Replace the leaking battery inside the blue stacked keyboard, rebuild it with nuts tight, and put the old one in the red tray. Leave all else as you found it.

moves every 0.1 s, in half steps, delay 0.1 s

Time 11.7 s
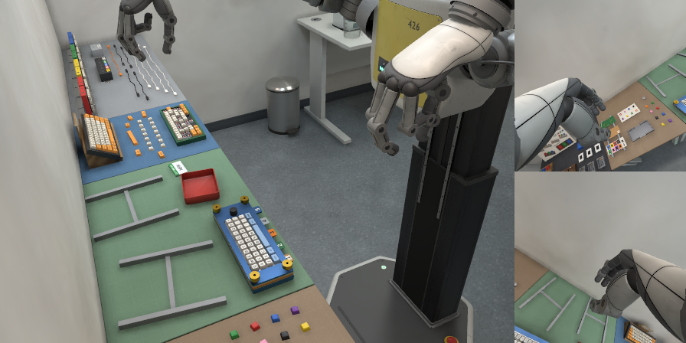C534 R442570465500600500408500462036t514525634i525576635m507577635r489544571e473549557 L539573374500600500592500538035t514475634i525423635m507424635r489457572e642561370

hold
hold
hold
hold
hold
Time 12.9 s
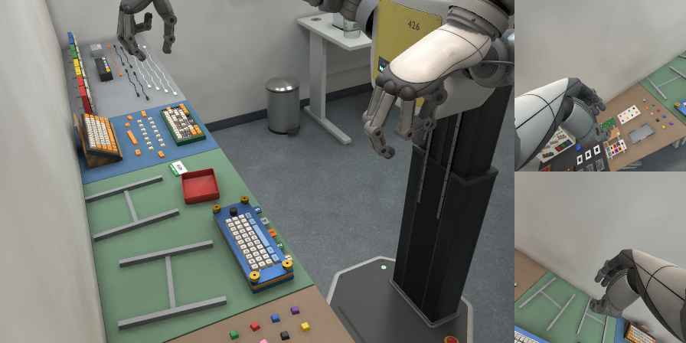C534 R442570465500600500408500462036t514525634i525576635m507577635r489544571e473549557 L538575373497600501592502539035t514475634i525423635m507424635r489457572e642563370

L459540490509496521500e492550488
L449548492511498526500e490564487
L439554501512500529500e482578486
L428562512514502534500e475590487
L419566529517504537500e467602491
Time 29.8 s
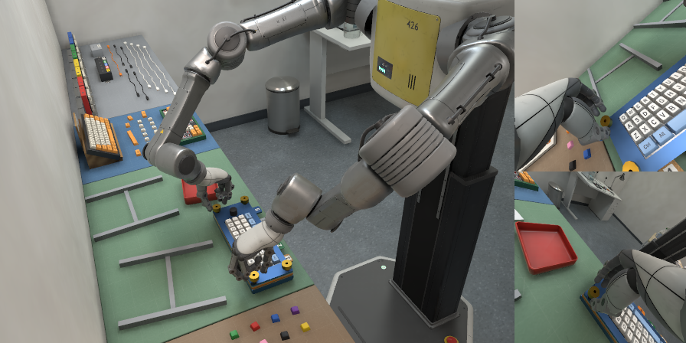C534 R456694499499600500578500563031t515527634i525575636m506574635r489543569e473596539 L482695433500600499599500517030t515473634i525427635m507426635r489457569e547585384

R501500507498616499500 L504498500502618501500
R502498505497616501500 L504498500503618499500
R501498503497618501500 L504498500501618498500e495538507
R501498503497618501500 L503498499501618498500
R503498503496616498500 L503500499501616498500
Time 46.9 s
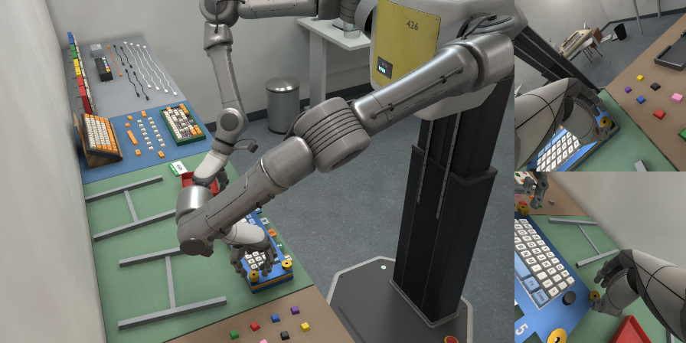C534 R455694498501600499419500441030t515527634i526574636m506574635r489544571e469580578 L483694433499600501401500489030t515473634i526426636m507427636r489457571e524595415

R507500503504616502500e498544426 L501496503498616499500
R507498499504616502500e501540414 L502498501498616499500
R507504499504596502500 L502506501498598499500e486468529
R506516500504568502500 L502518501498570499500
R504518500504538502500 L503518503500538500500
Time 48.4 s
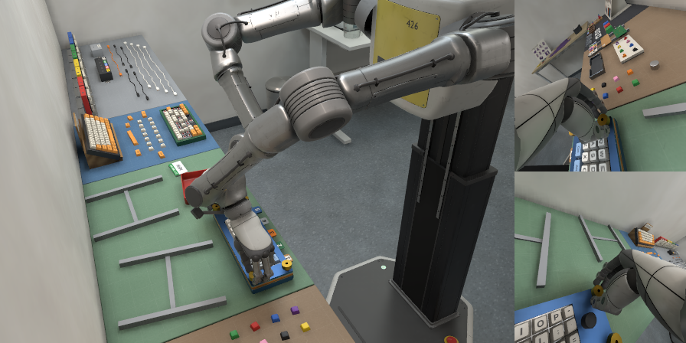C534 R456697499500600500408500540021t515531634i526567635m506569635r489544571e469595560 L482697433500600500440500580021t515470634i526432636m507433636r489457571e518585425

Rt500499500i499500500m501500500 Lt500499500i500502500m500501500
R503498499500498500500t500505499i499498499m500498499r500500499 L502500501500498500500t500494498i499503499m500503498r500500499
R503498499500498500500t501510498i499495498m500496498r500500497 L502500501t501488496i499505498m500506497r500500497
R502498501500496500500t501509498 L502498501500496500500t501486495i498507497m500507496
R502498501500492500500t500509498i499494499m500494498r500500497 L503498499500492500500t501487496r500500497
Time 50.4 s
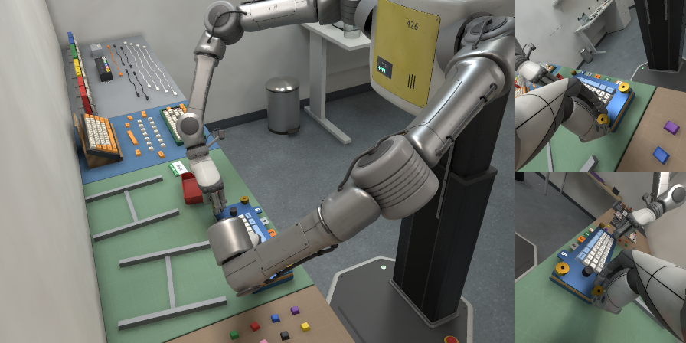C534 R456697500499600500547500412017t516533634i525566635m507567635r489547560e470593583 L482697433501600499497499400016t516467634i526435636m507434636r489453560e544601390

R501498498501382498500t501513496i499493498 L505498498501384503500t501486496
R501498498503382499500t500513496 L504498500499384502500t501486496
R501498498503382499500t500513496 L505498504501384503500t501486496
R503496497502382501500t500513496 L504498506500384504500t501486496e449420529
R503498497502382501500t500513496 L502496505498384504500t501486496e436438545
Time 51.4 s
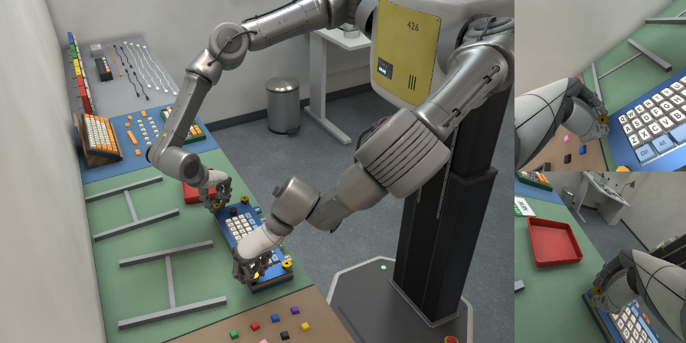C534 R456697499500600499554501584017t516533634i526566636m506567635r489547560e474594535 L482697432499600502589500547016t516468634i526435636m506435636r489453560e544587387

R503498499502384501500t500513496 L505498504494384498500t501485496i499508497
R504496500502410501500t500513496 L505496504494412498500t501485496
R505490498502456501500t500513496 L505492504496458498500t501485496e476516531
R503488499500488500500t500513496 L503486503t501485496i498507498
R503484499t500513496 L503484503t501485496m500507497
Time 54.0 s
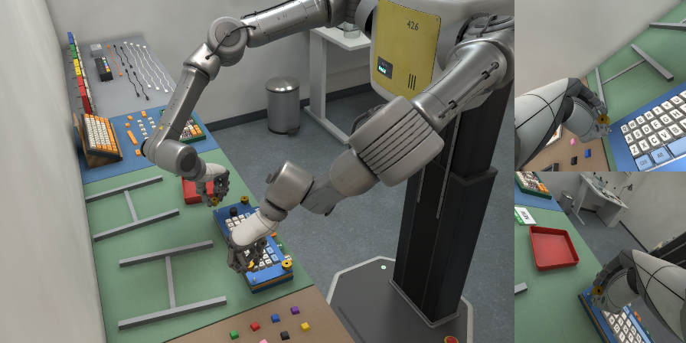C534 R455690497500600501570500571017t516533634i525566635m507567635r489547560e474591535 L479690435500600499595500531016t516468634i526435636m506435636r489453560e542583389

R495502487498614499500t499513496 L476502516503612499500t500485496
R492504484498614499500t499513496 L473504517503612499500t500485495
R491504481497616501500t499513496 L469504518502614501500t500485495
R491504479497614501500t499513496e489506580 L469508518502610501500t500485496
R492504477497614501500t499513496 L473516517501596498500t500485496
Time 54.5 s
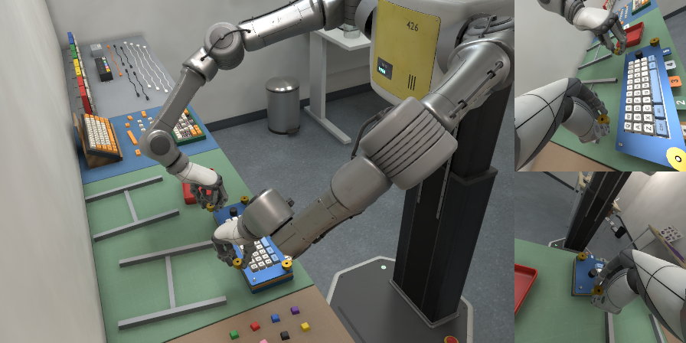C534 R452691492500600501597501477017t516533634i526566635m507567635r489547560e471599551 L472692439500600499578500437016t516468634i526435636m506435636r489453560e546582386

R492506477497612501500t499513496 L479526515501578498500t500485496
R494514478497602501500t499513496 L487544510503550499500t500485496
R495524481497586501500t499513496 L494552504502526501500t500485496
R499542487497558501500t499513496 L499550502t500485496
R501552492497532501500t499513496 L500538500t500485496
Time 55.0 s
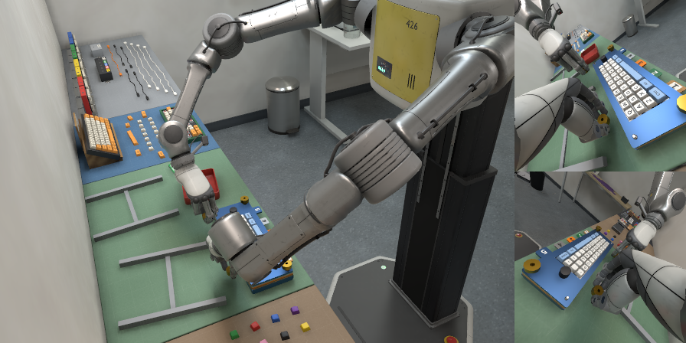C534 R450695486501600501546501411017t516533634i526566635m507567635r489547560e470598569 L468702441500600500538500407016t516468634i526435636m506435636r489453560e539596394

R503552497t499513496 L502524501t500485496
R503542499t499513496 L503510499t500485496
R502524501t499511497i499494498m499495498 Lt500485496
R504512502499500502500t499511497 Lt499485495
Rt499511497 Lt499485495
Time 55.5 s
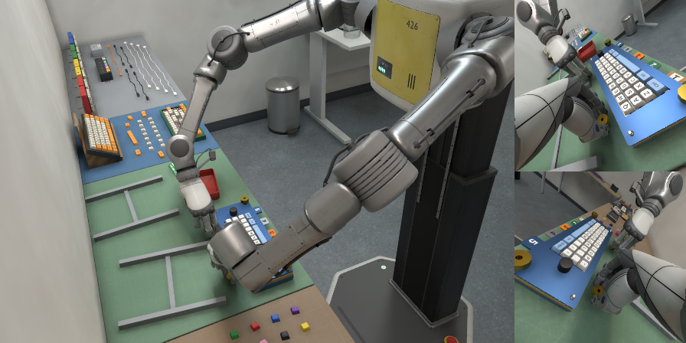C534 R450706486501600500538500407017t516533634i526566635m507567635r489547560e472607569 L468706441500600500538500408016t516468634i526435636m506435636r489453560e538601396

Rt499511497m500495498 Lt499485496
Rt499511497 Lt499485496
Rt498511497 Lt499485496
Rt498511497 L502498501t499485496
Rt499511497 Lt499486496
Rt499505499i499497499m500498499 Lt500493499i500504499m500503499
Rt500499500i500501500m500501500 Lt500500499i500499500m500500501
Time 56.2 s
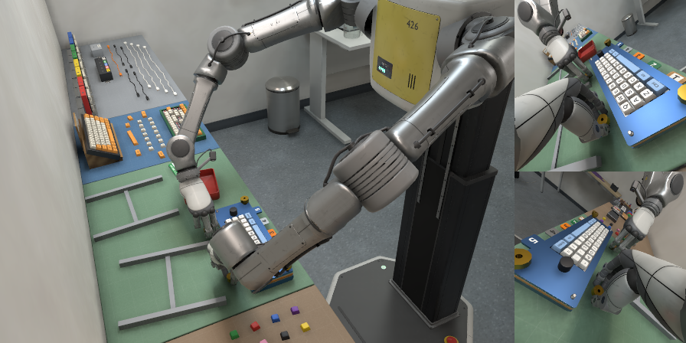C534 R450706486500600500538500407017t516533634i526566635m507567635r489547560e472607570 L468706441500600500538500408016t516468634i526435636m506435636r489453560e538601396

Lt500501500m500499500
Ri500501500m500501500
R503494499t500499500i500501500m500501500 L502496501i500499500m500499499
R503488499i500502500m500502500 L502490501t500501500i500498500m500498500
R504474502500506500500t499495500i500506500m500506500r500499501 L502474501500508500500t499504500i500494500m500494500r500501501
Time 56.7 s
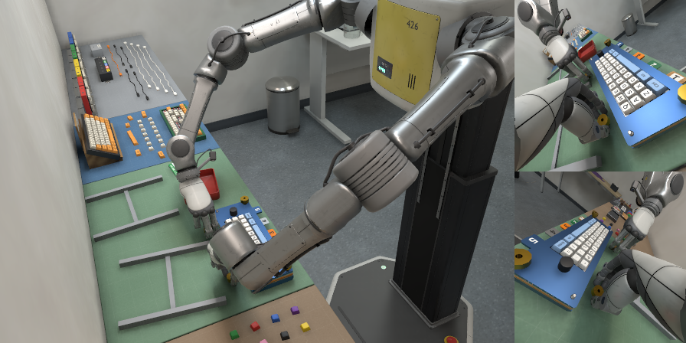C534 R450706486500600500538500407021t515531634i526567636m507569635r489547560e472607570 L467706441500600500538500408020t515470634i526433636m506434636r489453560e538601396

R504458502500516500500t499493500i500508500m500507500r500498505 L504456500500520500500t499508500i500490500m500490500r500502505
R506446502500534500500t499495500r500497507 L506442500500542500500t499506500i500492500r500503507
R507436505500554500500t500498500r500498507 L508436501500566500500t500502500r500502507
R516444513500572500500m500501500r500499505 L518442503498586499500t500499500r500501506
R528456520500588500500i500501500r500500504 L530458501499600497500t500498500
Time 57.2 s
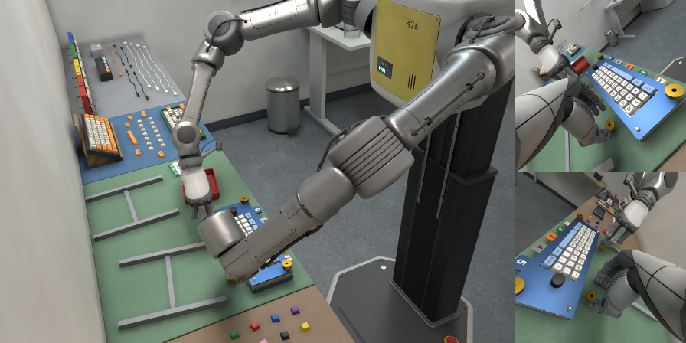C534 R450696486500600501516501401035t514525634i526576635m507576635r489544567e470595576 L468696441499600500511500401037t514477634i526423636m506423636r489456567e535594398

R541474526498598499500 L543476500499608497500
R545484532497604501500e497418455 L552488500499610497500r500500501
R548494537499608502500e499482480 L556494499499610497500e466506557
R548502546504608502500e499546513 L556496501499610497500e470500552
R549502548504608500500e501582520 L555496503497610497500e470484552
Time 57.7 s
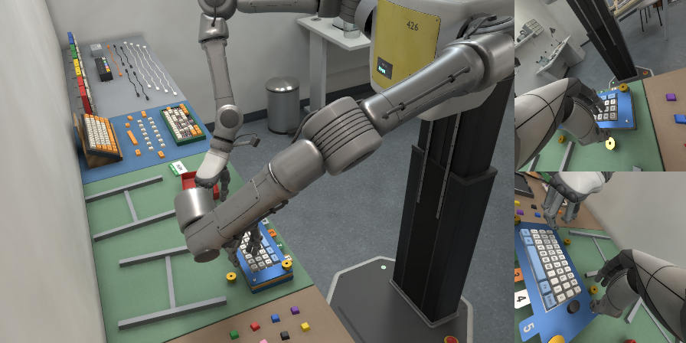C534 R459689492500600498435499424036t514525634i526577636m507577635r489544571e468574572 L478690441499600500428499431036t514475634i526423636m506423636r489457571e526592410

R552502547504608500500e502582494 L557498504497610497500e477478540
R552502541502606501500e501566466 L556498501497610497500e482472534
R551504534502602501500e504564454 L556498499499610497500
R545508527502588501500e505556457 L555500499498610499500
R535514521504566500500 L554500501498606499500
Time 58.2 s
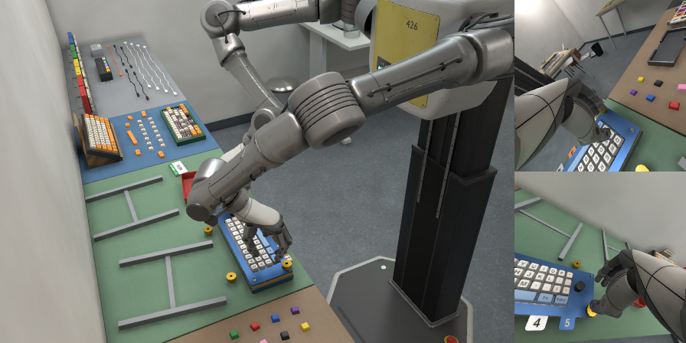C534 R471689504500600499400500508036t514525634i526577636m507577635r489544571e469591571 L492689441499600500402499520036t514475634i526423636m506423636r489457571e521583418

R521516513503542499500 L548504500499592497500e492470518
R511516505503520499500 L536510502499570497500e498494506
R504512500 L523516501499544497500e497512501
L513514501498520499500
R503502497500500500500 L506510500
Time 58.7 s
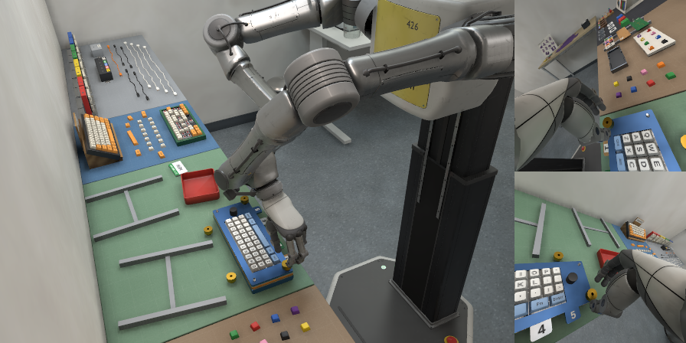C534 R476692508500600500409500541036t514525634i526577636m507577635r489544571e470598567 L502691441500600500439500579036t514475634i526423636m506423636r489457571e520576421

L504504502
L502500501500500500500
hold
L503498499
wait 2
R501498498 L503498497
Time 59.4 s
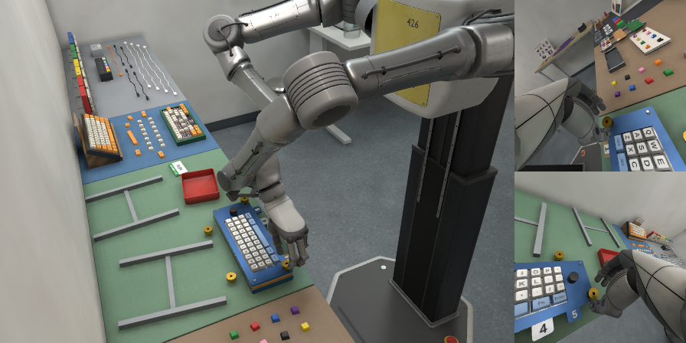C534 R476693507500600500409500541036t514525634i526577636m507577635r489544571e470598566 L502693441500600500441500581036t514475634i526423636m506423636r489457571e519577422

hold
hold
hold
R504504500 L502504501
R504510502 L502510501
R504516502 L502518501
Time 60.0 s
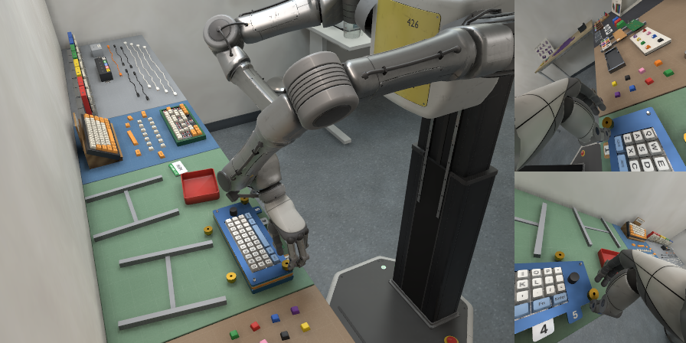C534 R476693507500600500409500541036t514525634i526577636m507577635r489544571e470599566 L502693441500600500441500581036t514475634i526423636m506423636r489457571e520577421

R502520501 L502520501
R503518499 L502516501
R503512499 L502510501
hold
hold
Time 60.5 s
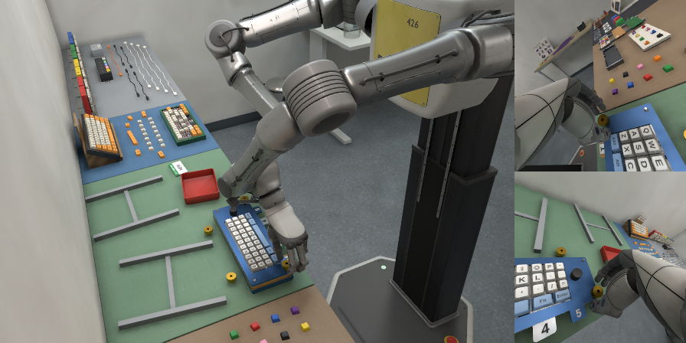C534 R476698507500600500409500541036t514525634i526577636m507577635r489544571e471602566 L502697441500600500441500581035t514475634i526423636m506423636r489457571e519581422

R502498501
hold
Rt500502500i500498500m500498500 Lt500498500i500504500m500503500
Rt501505500i500495500m500495500 L504504500t501495500i500507499m500506499
R501498498500498500500i500495500m500495500 L504506500500498500500i500507499m500506499
Rt501504500i500494500m500495500 Lt501495500i500506500m500506500
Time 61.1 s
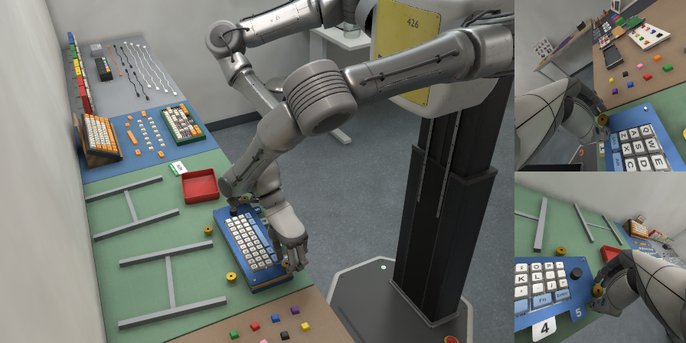C534 R476698507500600500409500541029t515528634i526573636m507573635r489544571e471602566 L502697441500600500441500581028t515473634i526428635m506427635r489457571e519581422

R503498499500496500500t501504500i500495500m500495500 L502502501500498500500t501496500i500504500m500505500
Ri500494500m500495500 L502498501500498500500t501496500i500505500m500505500
Rt501503500i500494500m500495500 L504498502500496500500t501496500i500505500m500505500
R502498501499498502500t500499500i500494500m500500499 Lt500498500i500501500m500501500
R503498499500496500500t500504499i499497499m500497499e503510510 L503498499500498500500t501493498i499503499m500503498r500500499
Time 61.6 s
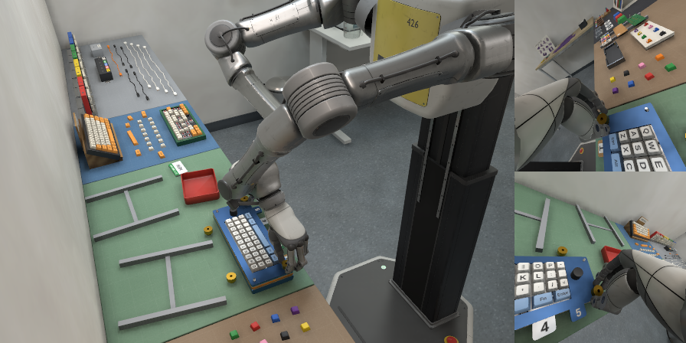C534 R476698507500600500408500538019t515532634i526566636m507568636r489544571e471602566 L502698441500600500439500579018t515468635i526434636m507433636r489457571e519582422

R503498499500494500500t501510497i499496498m500495498r500500497e505516515 L502498501500496500500t501487496i498505498m500505497r500500497
R504498500500490500500t501514496i499495497m500493497e504514517 L502498501500488500500t501485495i498507497m500506497
R504498502500472500500t501513496i499494497r500500497e499494519 L503498499500470500500t501485496i499508498m500507498r500500497
R503498499500448500500t501512497r500500497 L503498499500450500500t501486496i499509497m500508497r500500497
R501498498499420502500t501512497i498493498r500500497e492458540 L504498500500420500500t501486496r500500497
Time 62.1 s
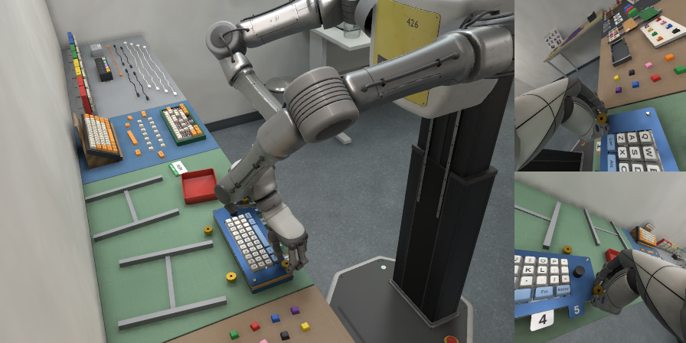C534 R476698507500600501403500524017t516533634i526566635m507567635r489544568e471604570 L502698441500600500428500569016t516467634i526434636m507434635r489456567e520583421

R502498501497396501500t501512497r500500497e493444553 L504498500502396501500t501486496r500499497
R503496499498386499500t501513496r500501497e492424551 L503498499502386501500t501486496i498507498r500499497
R503496499500382500500t501513496r500501497 L503498499502384501500t501485496r500499497
R503496499500382500500t501514496r500501497e502442553 L503498499501382503500t501485496r500499497
R503496499498382499500t501514496i500495498 L504498500501382503500t501485496
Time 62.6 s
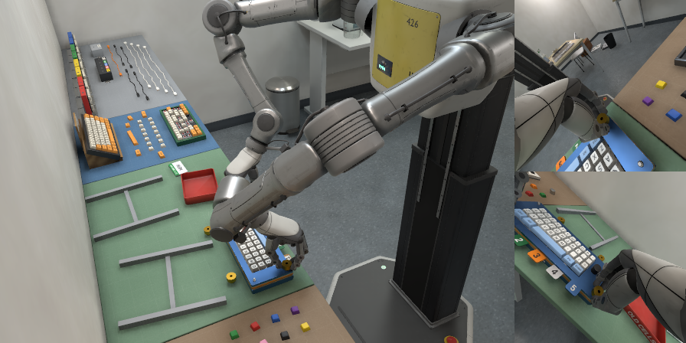C534 R476698507499600501423500437017t516532634i525565635m507566635r489545563e470589581 L502698441500600499401500483016t516467634i526434635m507434635r489455562e528592408

R503496499499382497500t501514496m499495498r500501498 L503498499502384501500t501485496r500499498
R503496499499382497500t501514497i500496499 L503498499502384501500t501485496m499506498r500499499e571510423
R500498500501382498500t501514496r500501499 L503498499501384503500t501485496
R499498502501382498500t501515496m500496499 L504498500501382503500t501485496
R499498502501382498500t501514496 L504498500503382503500t501485496
